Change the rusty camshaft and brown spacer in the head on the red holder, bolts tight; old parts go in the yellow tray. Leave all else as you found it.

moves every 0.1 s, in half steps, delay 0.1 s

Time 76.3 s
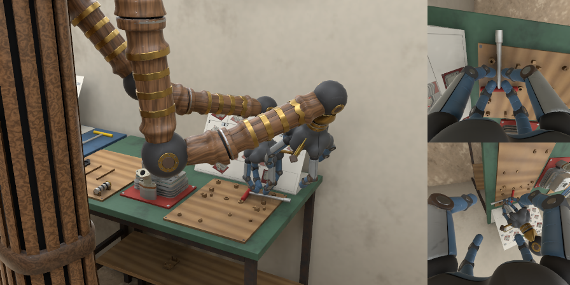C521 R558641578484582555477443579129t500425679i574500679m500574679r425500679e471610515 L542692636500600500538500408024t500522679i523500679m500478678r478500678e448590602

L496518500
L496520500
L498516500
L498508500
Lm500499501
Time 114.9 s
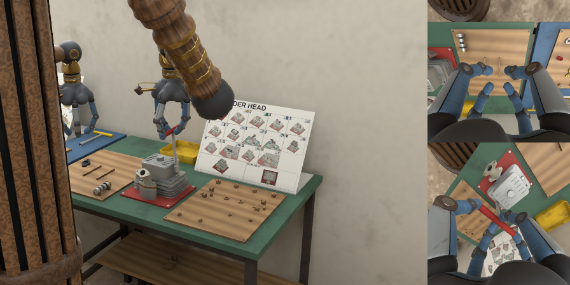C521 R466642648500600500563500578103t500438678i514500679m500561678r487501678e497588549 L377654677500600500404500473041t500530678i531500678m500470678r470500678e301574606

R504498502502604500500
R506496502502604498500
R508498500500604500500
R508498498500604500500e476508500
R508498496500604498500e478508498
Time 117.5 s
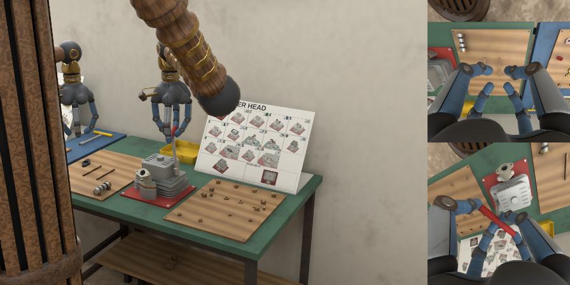C521 R466645646500600500490500600103t500438678i514500679m500561678r487500678e505584549 L377654677500600500404500473041t500530678i531500678m500470678r470500678e301574606

R504496490500394502500e542468511
R506496492500394502500e542464511
R508496492502396500500e540462513
R506496494502398500500e538462515
R506496496500400502500
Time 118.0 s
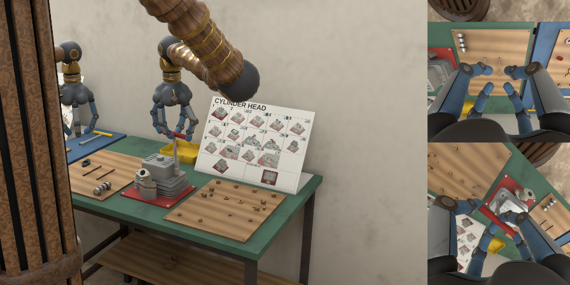C521 R467645644500600501410500544103t500438678i514500679m500561678r487500678e517574552 L377654677500600500404500473041t500530678i531500678m500470678r470500678e301574606

R508496496500400502500
R508496498500400500500
R508496500500400500500e528452524
R508496500500400500500e526452524
R506496502500402500500e520456522
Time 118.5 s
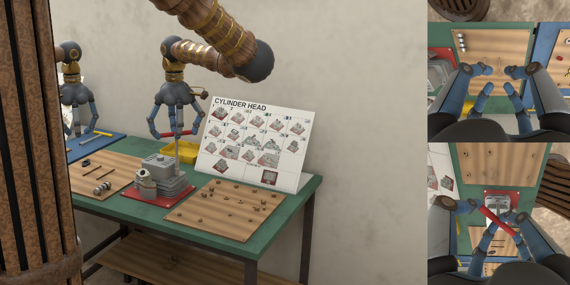C521 R469645644500600500413500451103t500438678i514500679m500561678r487501678e526563557 L377654677500600500404500473041t500530678i531500678m500470678r470500678e301574606

R506496502500404500500
R504496504500404500500
R502496504502404502500
R502496504502404502500e508460524
R502496504502416500500
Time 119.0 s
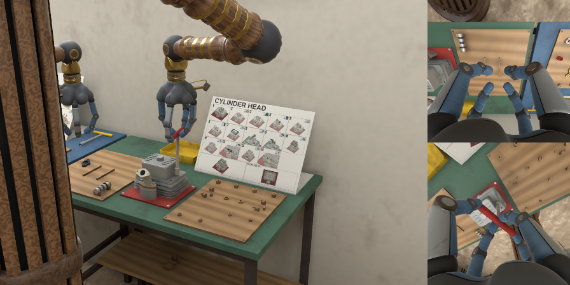C521 R470644646500600500488500401103t500438678i514500679m500561678r487501678e529552563 L377654677500600500404500473041t500530678i531500678m500470678r470500678e301574606

hold
R498492498502500500500
R500488496
R500486496500514500500
R500488494500546500500
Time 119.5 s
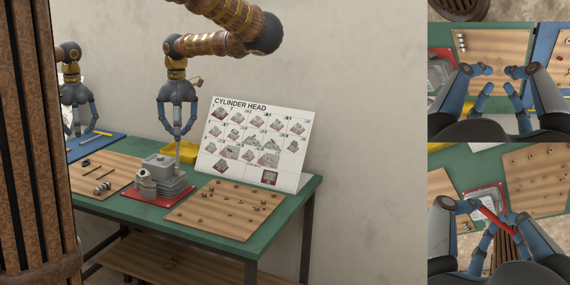C521 R470643647500600500500500400103t500438678i514500679m500561678r487501678e530550564 L377654677500600500404500473041t500530678i531500678m500470678r470500678e301574606

R500492490502580500500
R498498488502594502500e492534484
R496498488500596502500
R496498490500596500500
R494498490498598500500
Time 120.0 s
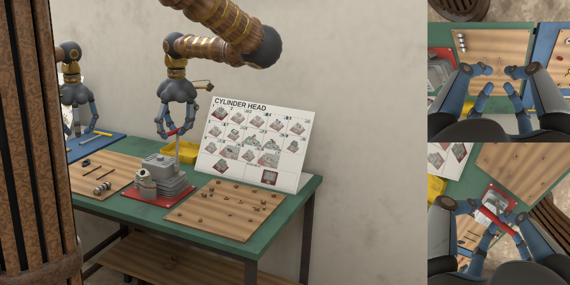C521 R470642645499600501424500435103t500438678i514500679m500561678r487501678e528559558 L377654677500600500404500473041t500530678i531500678m500470678r470500678e301574606

R492498492498598500500
R492498494500598500500e472536490
R492500494500600500500e472536490
R492498496500600500500
R490498498500600500500
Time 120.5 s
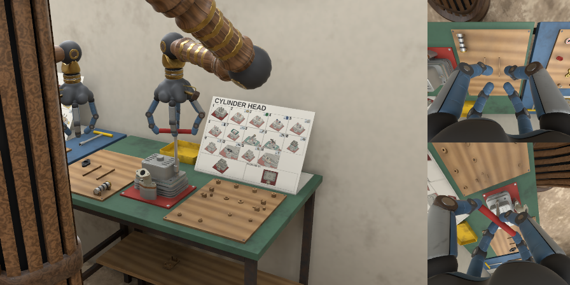C521 R468642644499600500403499525103t500438678i514500679m500561678r487501678e520571553 L377654677500600500404500473041t500530678i531500678m500470678r470500678e301574606

R492498500500602498500
R492500500500604498500e460532495
R492498502500604500500
R496498504500604500500
R498498504500604500500
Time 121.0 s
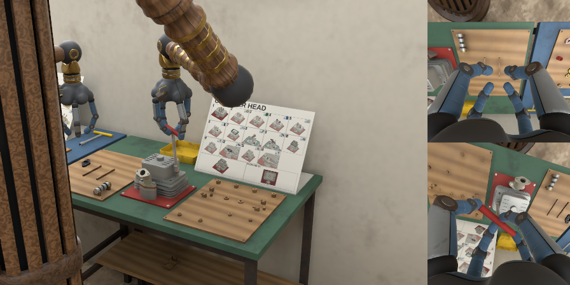C521 R466642645500600500469500595103t500438678i514500679m500561678r487501678e509581550 L377654677500600500404500473041t500530678i531500678m500470678r470500678e301574606

R498498504500604500500e460522499
R498498504502604500500
R500498504502604498500
R502498504500604498500e464516503
R504498504500604500500
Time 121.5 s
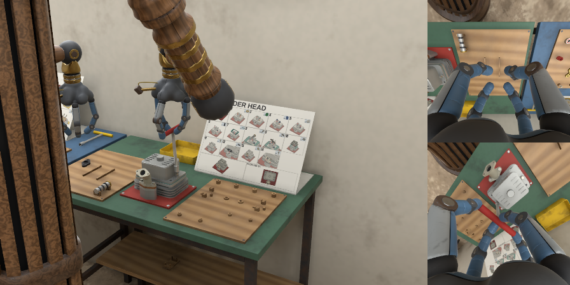C521 R466642648500600500565500576103t500438678i514500679m500561678r487501678e498588549 L377654677500600500404500473041t500530678i531500678m500470678r470500678e301574606

R506498502500602500500
R506498502502602500500e470510498
R508498500502604498500
R508498498500604498500
R508498496500604500500
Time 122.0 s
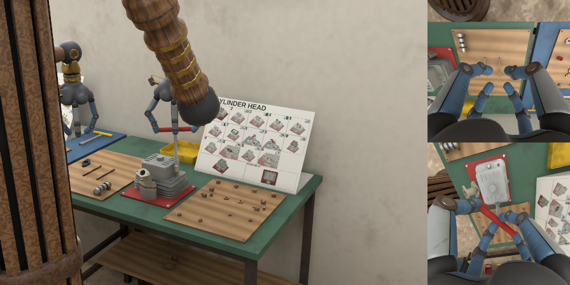C521 R468642649499600500599500486103t500438678i514500679m500561678r487501678e489592548 L377654677500600500404500473041t500530678i531500678m500470678r470500678e301574606

R506498496502584500500
R504502496502542498500
R500504496500510498500
R500506496
R500506498t501529491r532499476e508498504
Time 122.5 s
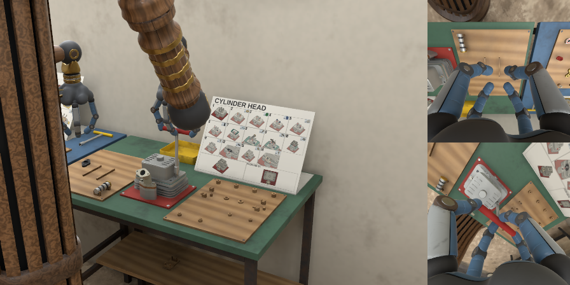C521 R469644648500600500586500449103t500438678i514500679m500561678r487501678e485593547 L377654677500600500404500473041t500530678i531500678m500470678r470500678e301574606

hold
hold
R498498496
hold
R500498496
R500496496500494500500
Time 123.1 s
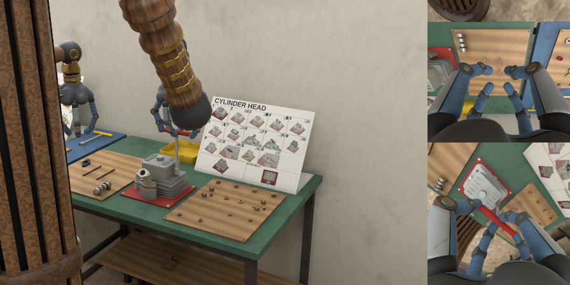C521 R469644648500600500586500450103t500438678i514500679m500561678r487501678e486593547 L377654677500600500404500473041t500530678i531500678m500470678r470500678e301574606

R496498498500458500500
R494498500500418500500
R492498498500398502500
R492498494500394502500e534484507
R492496492502394500500e536482507
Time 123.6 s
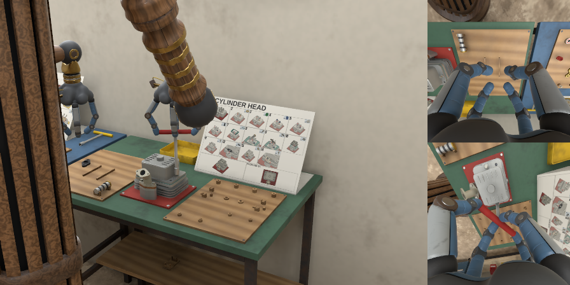C521 R467644649500600500598500521103t500438678i514500679m500561678r487501678e491591548 L377654677500600500404500473041t500530678i531500678m500470678r470500678e301574606

R492498492500394500500e534482507
R494496492500394500500e534480511
R496496490500394502500e536480509
R498496490500394502500e536478509
R498496488500394500500e538476509
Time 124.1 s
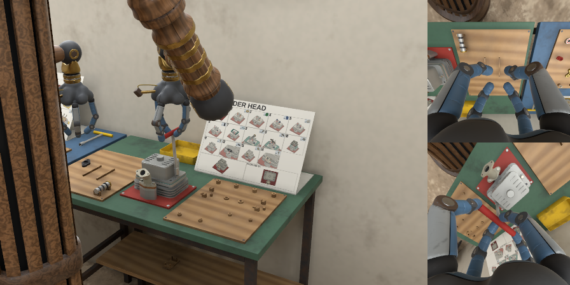C521 R465644647500600500532500595103t500438678i514500679m500561678r487500678e501586549 L377654677500600500404500473041t500530678i531500678m500470678r470500678e301574606

R500496488500394500500e540474511
R502496490500394500500e540470511
R504496490500396500500e540466511
R504496490500396502500e542464513
R506496492500396502500e540464513
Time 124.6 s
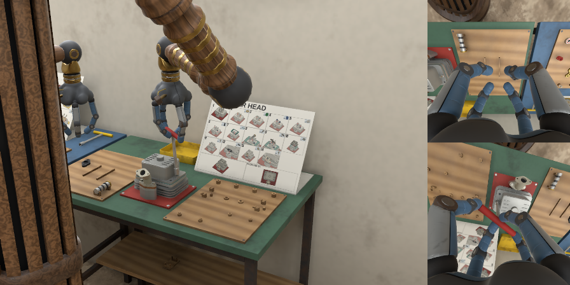C521 R466644644500600500436500577103t500438678i514500679m500561678r487500678e513578551 L377654677500600500404500473041t500530678i531500678m500470678r470500678e301574606

R508496494500398500500e538462515
R508496496500400500500e536460517
R508496496500400502500e534458517
R510496498500398502500e530456518
R508496500500398500500e526456520
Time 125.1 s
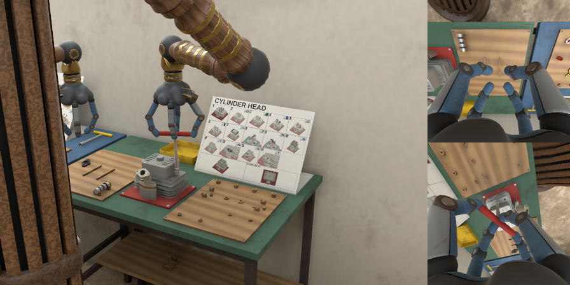C521 R468644644500600500401500489103t500438678i514500679m500561678r487501678e523567555 L377654677500600500404500473041t500530678i531500678m500470678r470500678e301574606

R508496500502402500500e524456522
R506496502500404500500
R506496502500404500500
R504496504500404500500
R504496504500404502500
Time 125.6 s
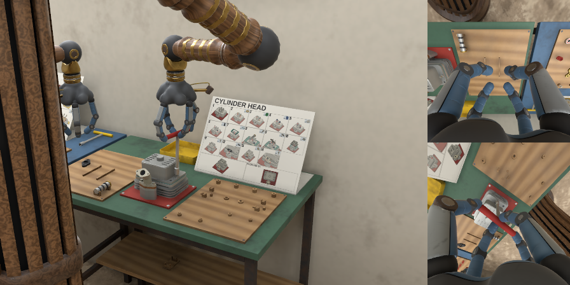C521 R470644645500600500451500413103t500438678i514500679m500561678r487501678e528556560 L377654677500600500404500473041t500530678i531500678m500470678r470500678e301574606

R502496506502404502500e508460524
R500496504502412500500
hold
R500494498502496500500
R502488496502508500500
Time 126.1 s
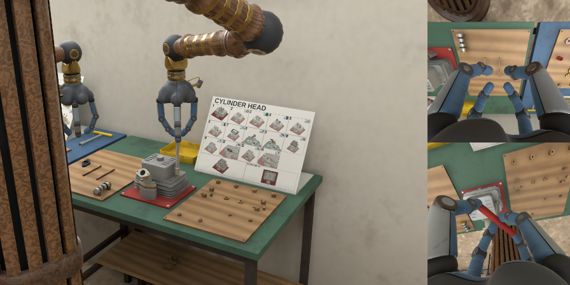C521 R470644647500600500505500400103t500438678i514500679m500561678r487501678e530549564 L377654677500600500404500473041t500530678i531500678m500470678r470500678e301574606

R500484496500512502500
R500488494500544502500
R500494490500578500500
R498496488500592500500e490532486
R496496490500594500500e488532486
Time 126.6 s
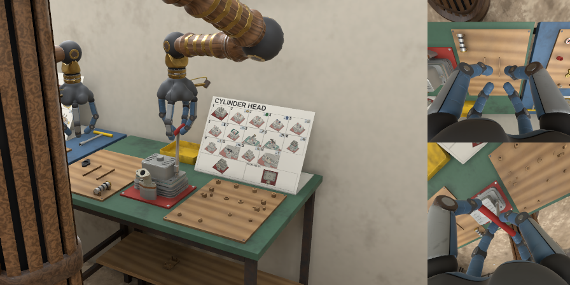C521 R470642645499600500455500411103t500438678i514500679m500561678r487501678e530554560 L377654677500600500404500473041t500530678i531500678m500470678r470500678e301574606

R494498490500596500500e484538486
R494500488500598500500e480540484
R494498492500600500500
R492498494500600500500
R490500494500598500500
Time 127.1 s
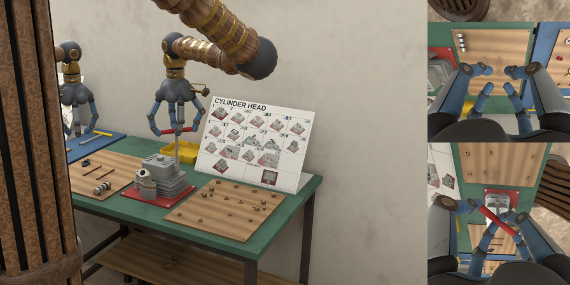C521 R469642644499600501401499485103t500438678i514500679m500561678r487501678e524566555 L377654677500600500404500473041t500530678i531500678m500470678r470500678e301574606

R490498496500598500500e468536494
R490498498498600500500
R492498500498602500500
R492498500500604498500
R494498502500604498500
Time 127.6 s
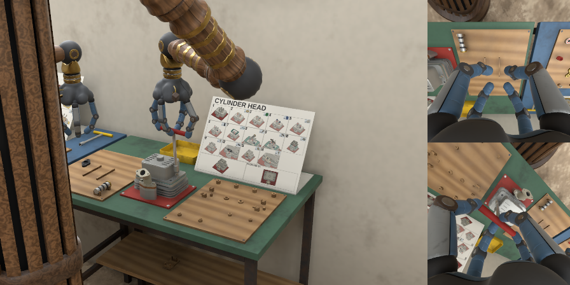C521 R466642644499600500433500574103t500438678i514500679m500561678r487501678e514577551 L377654677500600500404500473041t500530678i531500678m500470678r470500678e301574606

R494500504500604500500t501529492i460500469m501458486r532499477e460528497
R496500504500604500500
R498498504502604498500
R500498506502604498500
R500498506500604500500e464516501
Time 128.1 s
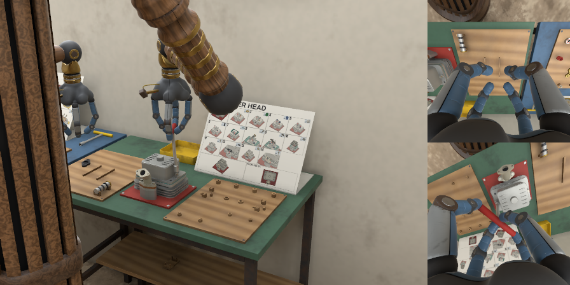C521 R466642647500600500527500596103t500438678i514500679m500561678r486500679e502586549 L377654677500600500404500473041t500530678i531500678m500470678r470500678e301574606

R502498504500604500500
R504498504500604498500
R506498502502604498500
R506496502502604500500e472512498
R508496500500604500500
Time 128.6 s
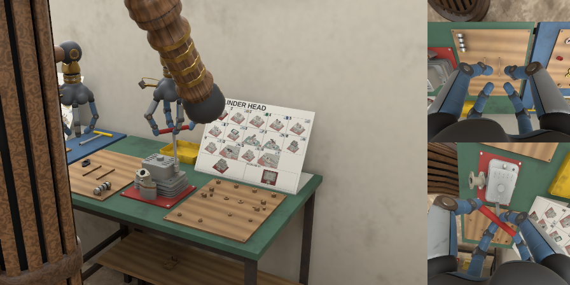C521 R467642648499600500596501528103t500438678i514500679m500561678r486500679e493590548 L377654677500600500404500473041t500530678i531500678m500470678r470500678e301574606

R510498498500604498500
R508498496500604498500
R506498496502586500500
R504502496502544500500
R500506496500512498500
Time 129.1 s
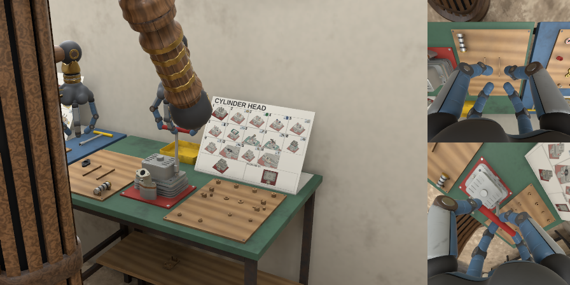C521 R469642648499600500587501450103t500438678i514500679m500561678r486500679e485593547 L377654677500600500404500473041t500530678i531500678m500470678r470500678e301574606

R502506498
R500506498e506496504
hold
R500498496
hold
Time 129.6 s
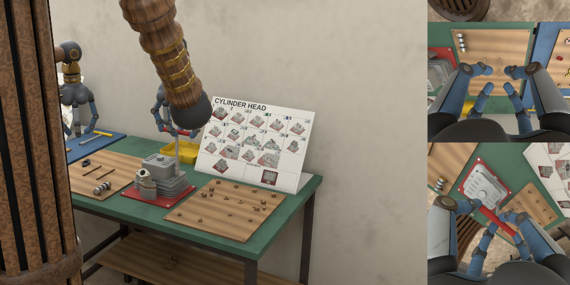C521 R469644649500600500586500450103t500438678i514500679m500561678r486500679e486593547 L377654677500600500404500473041t500530678i531500678m500470678r470500678e301574606

hold
R496498498500454500500
R492498498500408500500
R492498498500394500500e532484510
R492498496500394502500e534482509
R492496494500394502500e534484507
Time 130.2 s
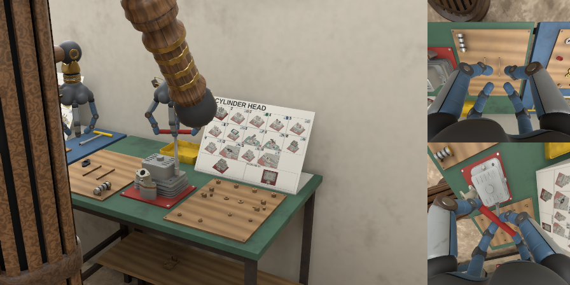C521 R467644649501600500599499513103t500438678i514500679m500561678r486500679e492591548 L377654677500600500404500473041t500530678i531500678m500470678r470500678e301574606

R492496492500394500500e534484507
R494496490500394500500e534482507
R496496490500394500500e536478507
R498496490500394500500e538476509
R500496488500394502500e538474509
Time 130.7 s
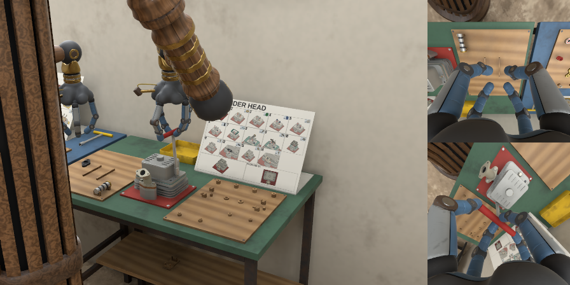C521 R465644647500600500540499592103t500438678i514500679m500561678r486500679e502586549 L377654677500600500404500473041t500530678i531500678m500470678r470500678e301574606

R500496488500396502500e540474509
R502496490500396500500e540470511
R504496490500394500500e542468513
R506496492500394500500e542464513
R506496492500396500500t501529492i461500470m502459486r532500477e540462513
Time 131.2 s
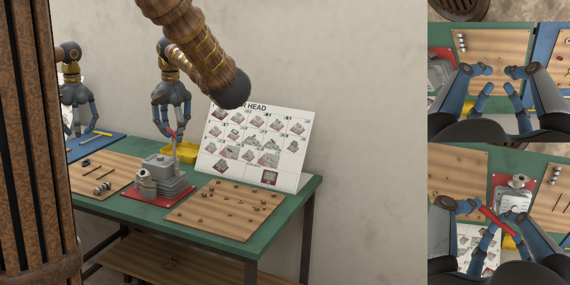C521 R466644644500600500442500582103t500438678i514500679m500561678r486500679e513578551 L377654677500600500404500473041t500530678i531500678m500470678r470500678e301574606

R508496492500398502500e538460515
R508496494500400502500e536460515
R508496496500400502500e532458518
R508496498500400500500e528456520
R508496500500400500500e526456522
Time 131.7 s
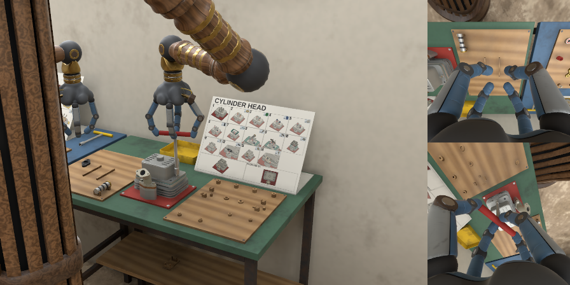C521 R468644644500600500400500497103t500438678i514500679m500561678r486501679e523567555 L377654677500600500404500473041t500530678i531500678m500470678r470500678e301574606

R508496502500400502500e522456522
R506496502500402502500e518458522
R506496504500404500500
R504496504502404500500
R502496504502404500500
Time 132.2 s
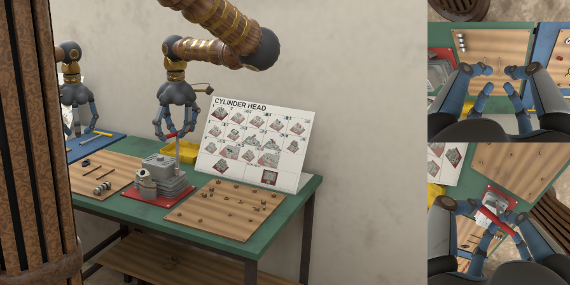C521 R470644645500600500444500417103t500438678i514500679m500561678r486501679e529555560 L377654677500600500404500473041t500530678i531500678m500470678r470500678e301574606

R502496504500404500500e506458526
R502496504500416500500
hold
R500492498502500502500
R500488496
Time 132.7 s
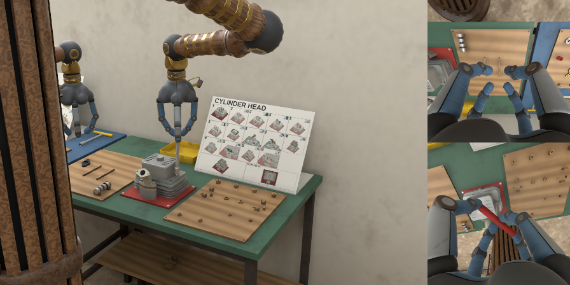C521 R470644647500600500506500400103t500438678i514500679m500561678r486501679e530549564 L377654677500600500404500473041t500530678i531500678m500470678r470500678e301574606

R500486496502514500500
R500488494500546500500
R498492490500580500500e494524490
R498496488500594500500
R498498490500596500500
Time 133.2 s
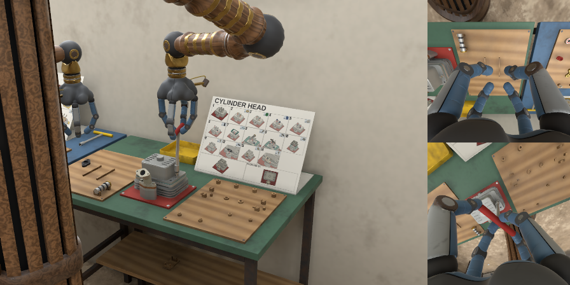C521 R470642646500600501462500408103t500438678i514500679m500561678r486501679e530554561 L377654677500600500404500473041t500530678i531500678m500470678r470500678e301574606

R496500488500596500500
R492498488500598500500e480538486
R492498492500598500500e476536488
R492498494500598500500e472538488
R490500494500600500500e468540488
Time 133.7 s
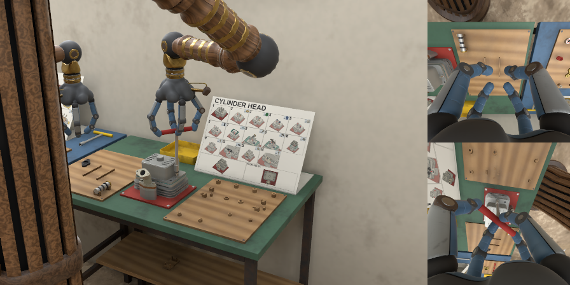C521 R469642644500600501403500477103t500438678i514500679m500561678r486501679e525565555 L377654677500600500404500473041t500530678i531500678m500470678r470500678e301574606

R490498496500600500500e466540491
R490498498500600500500e464540493
R492498500500602500500e460538493
R492498502500604500500e458536493
R494498502500604500500t501529492m503458486e458532495
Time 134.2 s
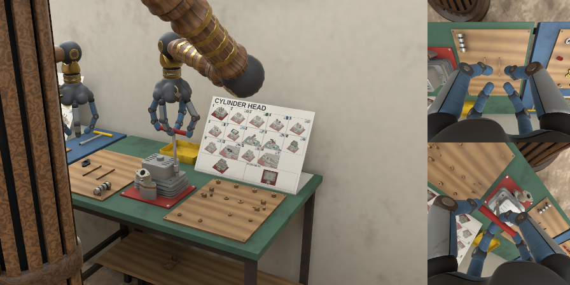C521 R466642644500600500427499568103t500438678i514500679m500561678r486501679e515577552 L377654677500600500404500473041t500530678i531500678m500470678r470500678e301574606

R494500502500604500500
R496498504500604500500
R498498506500604500500
R500498506500604498500t501529492i462499471e462520501
R502498506502604498500
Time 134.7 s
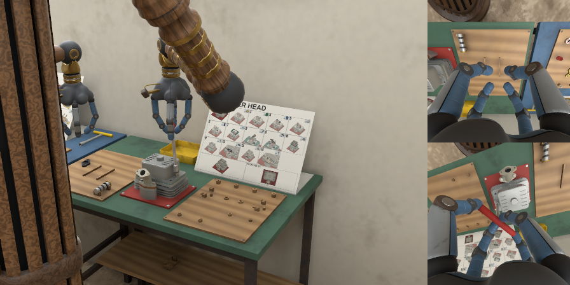C521 R465642646499600500520501598103t500438678i514500679m500561678r486501679e503585550 L377654677500600500404500473041t500530678i531500678m500470678r470500678e301574606

R504498506502604498500
R504498504500604500500e466514501
R506498502500602500500
R508498500502602498500
R506498500502604498500
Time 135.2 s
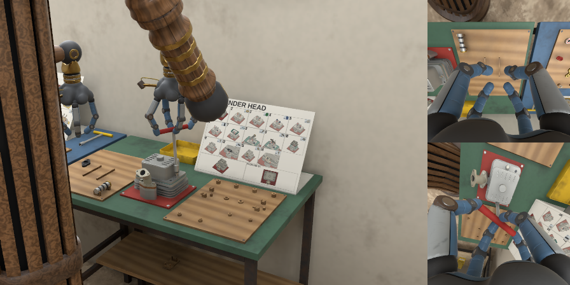C521 R467642649499600500593501536103t500438678i514500679m500561678r487501679e493590548 L377654677500600500404500473041t500530678i531500678m500470678r470500678e301574606

R506498498500604500500e474508498
R508498496500604500500
R508498496500584498500
R504500496502542498500
R502504496
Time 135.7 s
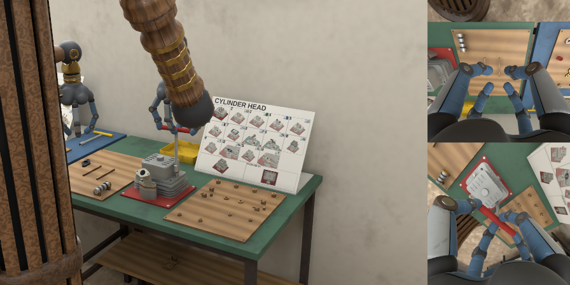C521 R469642649500600500587500451103t500438678i514500679m500561678r487501679e486593547 L377654677500600500404500473041t500530678i531500678m500470678r470500678e301574606

R498508496
R498508496500498500500
hold
R500498498
hold
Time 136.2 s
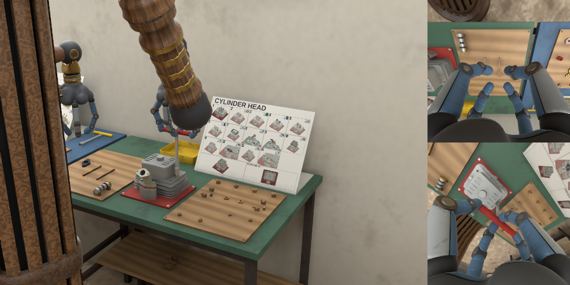C521 R469644648500600500586500450103t500438678i514500679m500561678r487501679e486593547 L377654677500600500404500473041t500530678i531500678m500470678r470500678e301574606

hold
R496498498500456500500
R492498498500412500500e528486512
R492496498500400500500e534484511
R492496496500400502500e530484510
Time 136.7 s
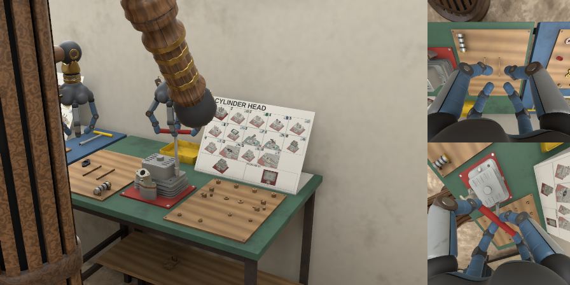C521 R468644649501600500600499500103t500438678i514500679m500561678r487501679e490591548 L377654677500600500404500473041t500530678i531500678m500470678r470500678e301574606

R492496494500400502500t501529491i461500470m502459485r531499477e530484508
R494496492500400500500e532484508
R494496490500400500500e532482510
R496496490500398502500e534480509
R498496490500398502500e534478509
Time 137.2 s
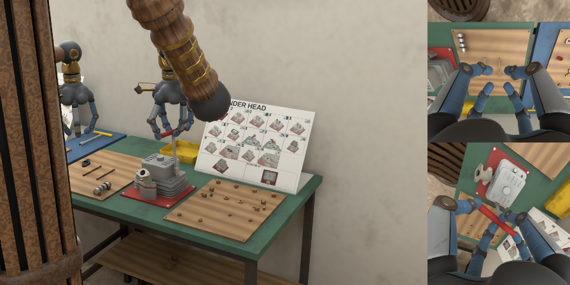C521 R466644647500600500556500583103t500438678i514500679m500561678r486500679e499587549 L377654677500600500404500473041t500530678i531500678m500470678r470500678e301574606

R498496490500400500500e536476509
R498496490500400500500t501529492e536474511
R502496490500400500500e538472511
R504496490500400502500e540470509
R504496490500400502500e540468511
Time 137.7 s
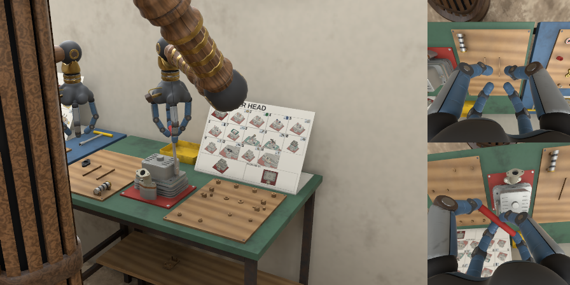C521 R466644645500600500462500593103t500438678i514500679m500561678r486500679e510580550 L377654677500600500404500473041t500530678i531500678m500470678r470500678e301574606

R506496490502400500500e540466511
R506496492502398500500e538462513
R508496494500398502500e536460517
R508496496500400502500e532460520
R508496498500400500500e530458520
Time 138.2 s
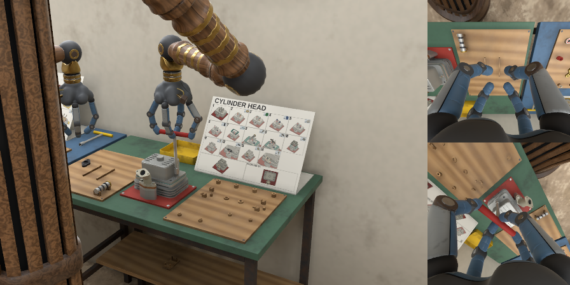C521 R468644644500600500402500520103t500438678i514500679m500561678r486500679e521570554 L377654677500600500404500473041t500530678i531500678m500470678r470500678e301574606

R508496498500400500500e528456522
R508496498500400502500e526456522
R508496500500400502500e522456522
R506496502500402500500e516456524
R504496504502404500500
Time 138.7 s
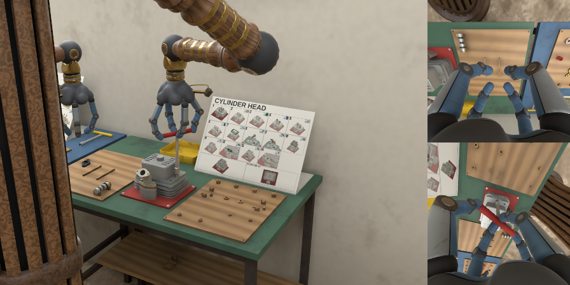C521 R470644645500600500428500431103t500438678i514500679m500561678r486500679e528558559 L377654677500600500404500473041t500530678i531500678m500470678r470500678e301574606

R504496504502404502500
R504496504500404500500
R502496506500404500500
R498496506502404500500e502460526
R498496504502412500500
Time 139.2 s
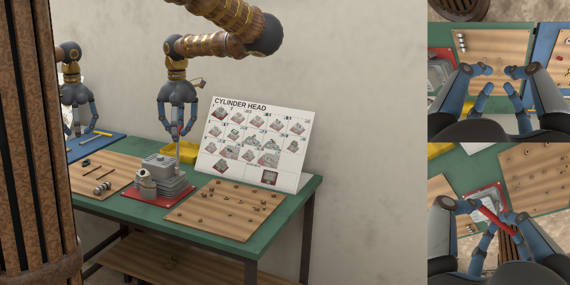C521 R470644647500600500512500401103t500438678i514500679m500561678r486500679e530548565 L377654677500600500404500473041t500530678i531500678m500470678r470500678e301574606

R498496504502422500500
R496498502500432500500e498462524
R498500498
R500502498502500502500
R500502496502510502500
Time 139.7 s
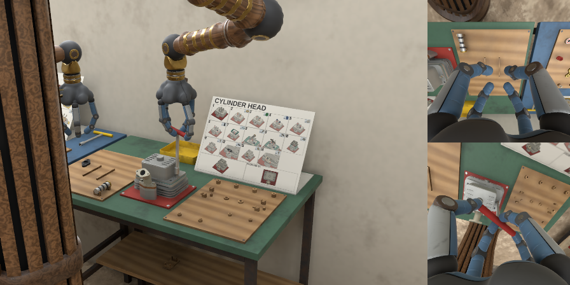C521 R470644648500600500554500416103t500438678i514500679m500561678r486500678e530542568 L377654677500600500404500473041t500530678i531500678m500470678r470500678e301574606

Rt501529491i462500471
Rt501529492m502459486
Rt501529492
Rt501529492
R500496498t501529492
R500490498t501529492e498490508
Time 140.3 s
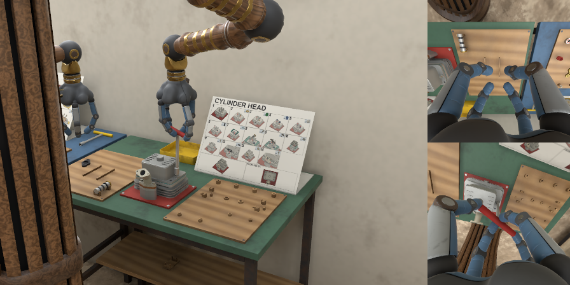C521 R470644648500600500552500415103t500438678i514500679m500561678r486500679e530542568 L377654677500600500404500473041t500530678i531500678m500470678r470500678e301574606

R500486498t501529491i461500470
R500482498t501529491
R500476496t501529492
R500470496500506500500t501529492i462500471
R500472496500538500500t501529492
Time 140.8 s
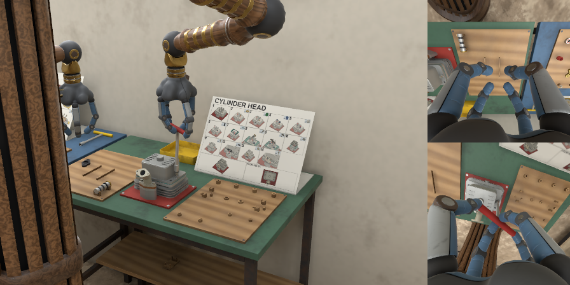C521 R470640648500600500552501414103t500438678i514500679m500561678r486500679e532539569 L377654677500600500404500473041t500530678i531500678m500470678r470500678e301574606

R500474496500574500500t501529491
R498474498500590502500t501530491i461500470e496516496
R492470502500594500500t501530491e492512500
R488470504500594500500t501529492i462500471e486516504
R484470502500592500500e486516504
